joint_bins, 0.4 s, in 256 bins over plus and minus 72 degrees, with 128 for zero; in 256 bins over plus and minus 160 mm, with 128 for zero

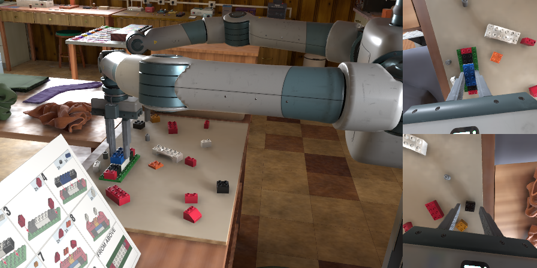R joints 92 21 -105 49 -80 80 -56, 799 -246 57, 0 0 -100, 99 -13 0, 58. L joints 91 11 -99 63 95 -82 -34, 731 46 60, -1 0 -100, -100 -7 1, 30. Torso joints 629. Base. Camera 254 974 580, 23 -89 -41, -96 -26 3

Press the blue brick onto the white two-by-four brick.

128 128 128 129 128 128 128 116 128 128 128 129 128 128 129 0 128 128 128 128
